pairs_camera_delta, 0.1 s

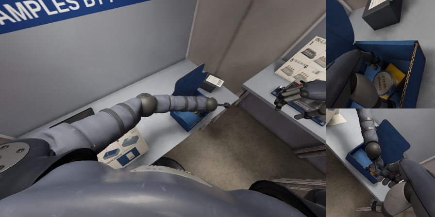R 416 10 358, 0 52 86, -77 -54 33, 40, tips 15 19 124, 21 74 125, 4 74 125, -12 75 122, -27 77 109. L 247 -7 746, 0 51 86, -8 85 -51, 77, tips 16 0 124, 24 -92 125, 7 -93 125, -10 -41 64, -22 -39 58. Base. Camera 669, 0 -52 -86

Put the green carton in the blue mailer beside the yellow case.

R: position x=+0 y=+0 z=+0 grip=-1 thumb thumb_x=-1 thumb_y=+0 thumb_z=+0 index index_x=+0 index_y=+0 index_z=+0 middle middle_x=+0 middle_y=-1 middle_z=+0 ring ring_x=+0 ring_y=+1 ring_z=-1 | L: position x=-1 y=-9 z=-14 grip=-1 thumb thumb_x=+0 thumb_y=+0 thumb_z=+0 index index_x=+0 index_y=+0 index_z=+0 middle middle_x=+0 middle_y=+0 middle_z=+0 ring ring_x=+0 ring_y=+0 ring_z=+1 little little_x=+1 little_y=+0 little_z=+1 | base forward=+0 left=+0 turn_left=+0.0
